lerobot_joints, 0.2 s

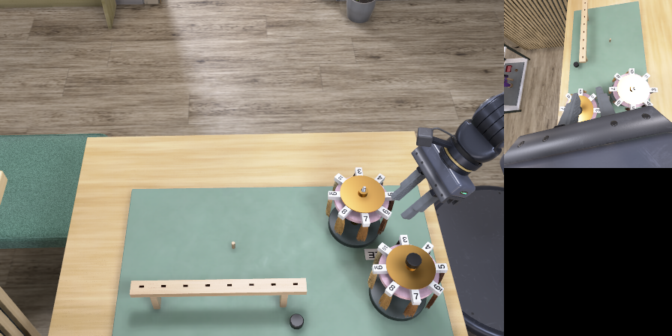R joints -12 25 74 -12 49 -158, 626 88 292, 56 -4 -83, -7 -100 0, 32. Torso joints 398. Base. Camera 1082 512 1144, -21 -56 -80, -94 35 0
{"j1.pos": -12.3, "j2.pos": 24.5, "j3.pos": 74.1, "j4.pos": -12.0, "j5.pos": 49.0, "j6.pos": -158.3, "grip.pos": 29, "t1.pos": 398.3, "forward.pos": 0.0, "left.pos": 0.0, "turn_left.pos": 0.0}

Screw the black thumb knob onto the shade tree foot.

{"j1.pos": -12.4, "j2.pos": 24.6, "j3.pos": 74.0, "j4.pos": -12.1, "j5.pos": 49.0, "j6.pos": -158.2, "grip.pos": 29, "t1.pos": 398.2, "forward.pos": 18.9, "left.pos": 59.6, "turn_left.pos": -4.0}
